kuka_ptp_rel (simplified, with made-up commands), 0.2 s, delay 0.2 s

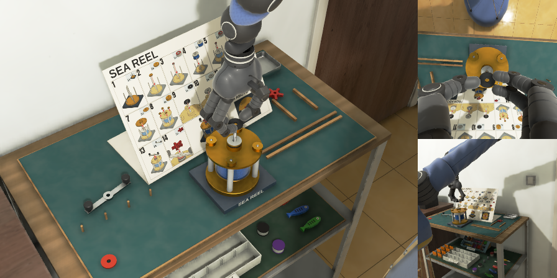R joints 123 26 -112 121 -69 22 103, 620 -46 207, 0 0 -100, 15 99 0, 22, tips 0 -25 159, 15 19 161, -15 20 161. Torso joints 673. Base. Camera 54 594 1039, 49 -49 -72, -70 -72 1

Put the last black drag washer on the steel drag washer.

PTP_REL {A1 -0.05, A2 0.05, A3 -0.05, A4 0.00, A5 0.00, A6 -0.06, A7 -0.06}
GRIP(7.6)
